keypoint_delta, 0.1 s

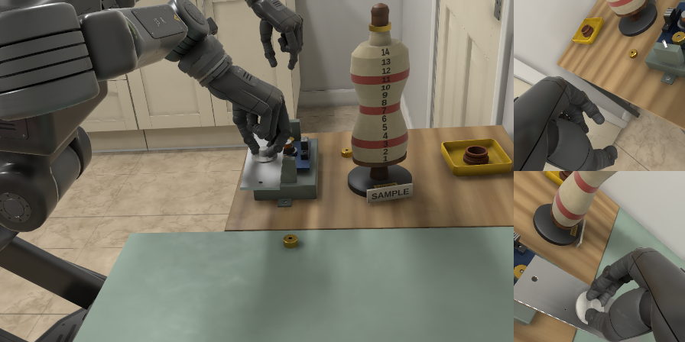R -30 388 786, -1 100 0, 99 1 -16, 8, tips 15 35 124, 24 56 126, 6 58 126, -10 42 56, -22 42 51. L 17 380 1169, 0 100 1, -80 -1 60, 17, tips 15 -24 125, 15 -69 125, 6 -43 74, -10 -40 66, -21 -39 60. Base. Camera 518, -5 48 88, 99 10 0

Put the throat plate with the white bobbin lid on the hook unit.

R517498560508500500494500502t501512496i499494498m500494497r500500500l501499500 L500500501504499496497499501t501500500i500500500m500500500r500500499l500500499 B500500500
